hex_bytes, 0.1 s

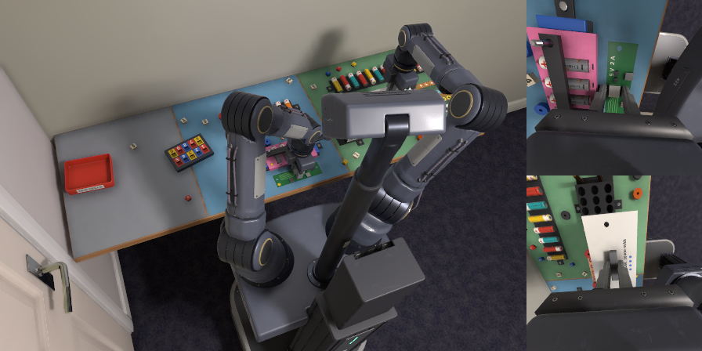R 431 1005 903, 0 100 0, 35 0 -94, 13. L 153 1188 733, 0 100 0, 35 0 -94, 28. Base. Camera 1202, 3 86 51, 100 -4 0

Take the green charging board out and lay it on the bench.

800800800800800800FF08027FC776800800800B2B800800800
